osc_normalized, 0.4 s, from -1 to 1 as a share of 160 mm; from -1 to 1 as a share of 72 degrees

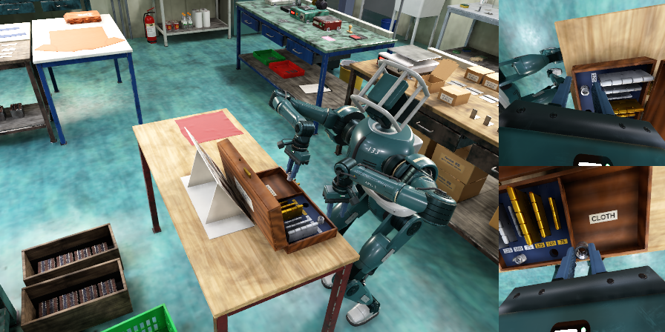R 380 -103 136, 20 1 -98, 9 -100 0, 25. L 344 174 133, 1 0 -100, 95 -32 1, 38. Base. Camera 1053 963 1066, -33 -74 -58, -92 40 2

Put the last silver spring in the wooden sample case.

[-0.159, 0.496, -0.158, -0.004, 0.004, -0.033, 0.99, -0.003, 0.112, 0.019, -0.003, 0.001, 0.239, 0.30, 0.000, 0.000, 0.000]
